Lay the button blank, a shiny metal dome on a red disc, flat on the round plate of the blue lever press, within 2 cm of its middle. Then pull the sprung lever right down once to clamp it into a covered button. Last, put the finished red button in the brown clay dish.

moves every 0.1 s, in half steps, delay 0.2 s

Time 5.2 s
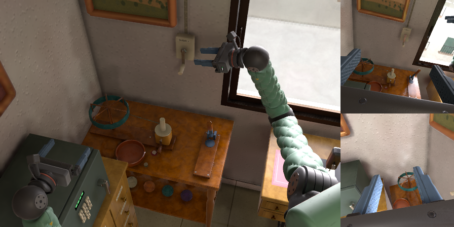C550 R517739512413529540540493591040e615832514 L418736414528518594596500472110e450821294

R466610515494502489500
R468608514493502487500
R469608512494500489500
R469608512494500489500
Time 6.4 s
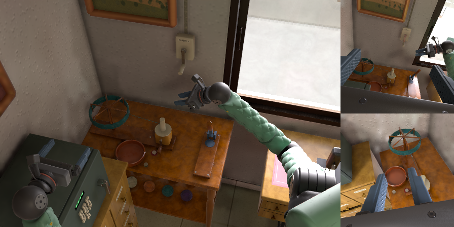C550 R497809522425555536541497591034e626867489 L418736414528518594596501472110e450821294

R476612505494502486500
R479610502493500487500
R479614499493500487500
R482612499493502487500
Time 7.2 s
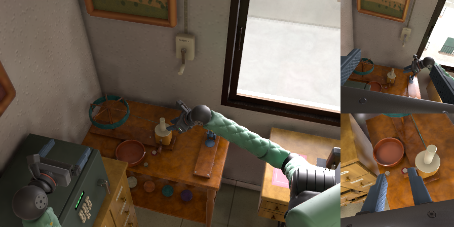C550 R487857524436571530542498591034e630876479 L418736414528518594596501472110e450821294

R473608502495502490500
R469606504494500489500
R463606504493500487500e449518490
R459604505491502486500
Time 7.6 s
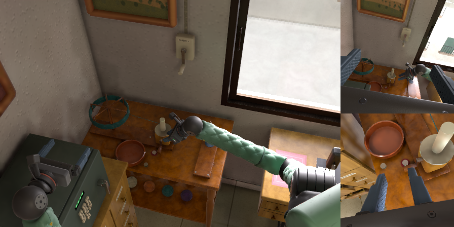C550 R481880524442577528542499591034e628880474 L418736413528518594596501472110e451821294

R456598506494504480500
R454590508495504476500
R455578510496506469500
R458558510496506469500e403474533
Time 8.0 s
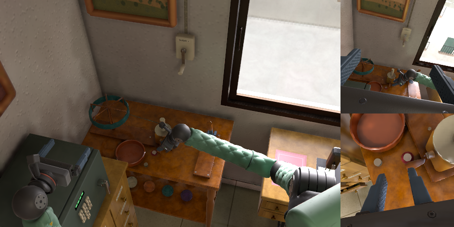C550 R472902526452584525543498590034e618882473 L418736414528518594596500472110e450821294

R465538508498504476500e425460545
R479522508498502484500e449460543
R492508503500502492500e468478525
hold
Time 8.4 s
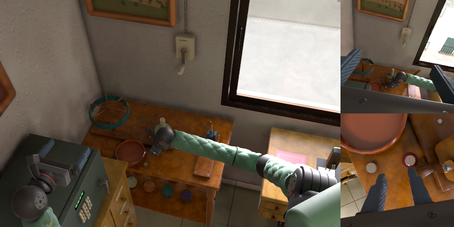C550 R463915529470592524545492589034e603878479 L417736414528518594596500472110e451821294

R501494496
hold
hold
hold
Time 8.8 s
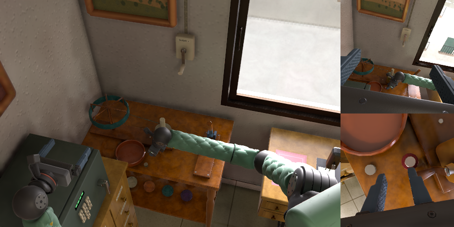C550 R463915529473593524546491588034e600875483 L418736413528518594596501472110e450821294

R503494497
hold
hold
hold
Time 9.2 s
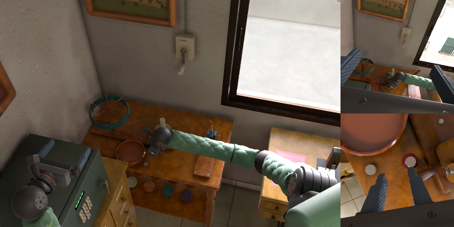C550 R463915529473593524546491588034e600875483 L418736414528518594596500472110e450821294

hold
R495512506
R488528513
R484540517
R482544519
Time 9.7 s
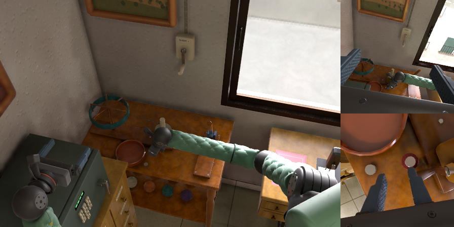C550 R462916529472593524546491588034e600875483 L418736413528518594596501472110e450821294

R486536515
R493528510
R499520507
R500514506
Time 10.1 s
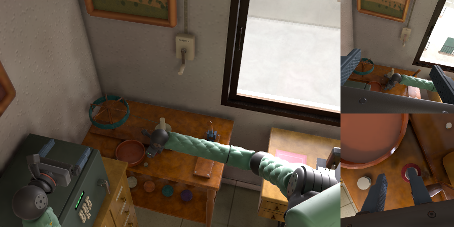C550 R459925533473593523546491589034e595875481 L418736414528518594596500472110e450821294

R501506501
R501500499
hold
hold
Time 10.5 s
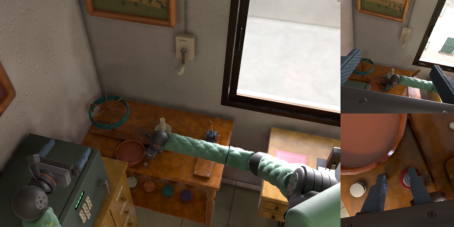C550 R458929535473593524546491588034e594876481 L418736413528518594596501472110e450821294

hold
hold
R501494499
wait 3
R503498497
R503500497e486492506
R503500494499496501500e492484514
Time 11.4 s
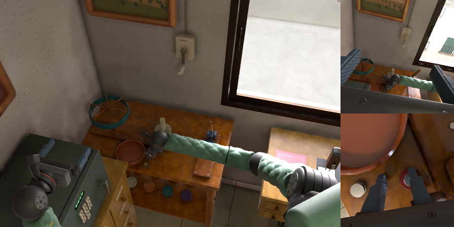C550 R458929535473593524546491588034e594876481 L418736414528518594596500472110e450821294

R504498493499490501500e495482520
R502498486497482503500e499486516
R504498479497476503500
R505496474497470503500
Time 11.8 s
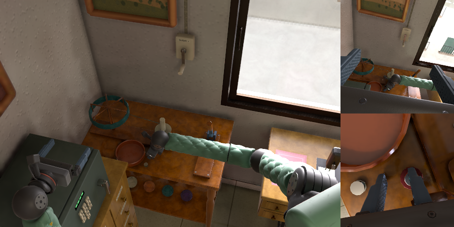C550 R459930534471593522542492590034e596873484 L418736414528518594596501472110e450821294

R506496470496468502500
R506496470494466503500
R508496471496466504500
R513496468499476513500
